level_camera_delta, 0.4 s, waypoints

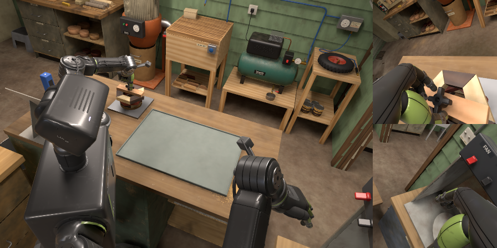R 251 561 313, 0 100 0, 98 0 19, 96, tips 15 -12 123, 21 106 124, 4 106 125, -13 107 122, -28 104 102. L -260 850 1231, 0 100 0, 40 0 -92, 25, tips 16 -19 124, 15 -75 125, 7 -43 73, -10 -39 63, -22 -40 58. Base. Camera 991, 5 67 74, 100 -7 0

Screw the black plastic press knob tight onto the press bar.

R500500500500500500500 L499447492500500500499t500500500i500500500m500500500r500500502l501500501 B500500500
